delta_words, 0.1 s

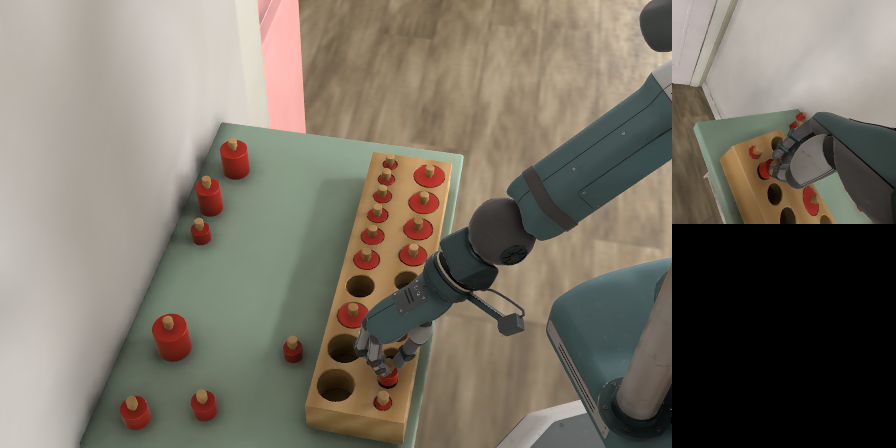R 52 960 617, -8 100 -1, -97 -8 -24, 5, tips 15 36 124, 23 57 125, 6 56 125. Base. Camera 1062, -1 75 66, 100 2 0

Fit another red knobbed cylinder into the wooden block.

R down 7 near 1 tipaway 0 close 5t500509497i499496499m500496498 B500500500
